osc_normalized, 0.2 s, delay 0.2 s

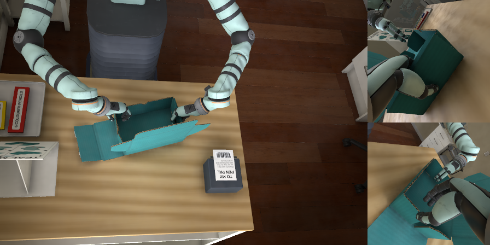R 540 -38 91, 9 6 -99, -22 97 4, 24, tips 13 21 104, 18 58 105, 3 57 105. L 520 190 26, 16 -13 -98, -9 99 -15, 4, tips 14 -32 104, 18 -49 105, 4 -47 105. Base. Camera 1066 -64 1221, -40 21 -89, 7 98 19

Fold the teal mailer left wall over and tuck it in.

[-0.001, -0.001, -0.069, 0.000, 0.000, 0.000, 0.41, 0.000, 0.000, 0.000, 0.000, 0.000, 0.000, 0.000, 0.000, 0.000, -0.003, -0.001, 0.002, 0.000, 0.000, 0.000, 1.00, 0.000, 0.000, 0.000, 0.000, 0.000, 0.000, 0.000, 0.000, 0.000, 0.000, 0.000, 0.000]
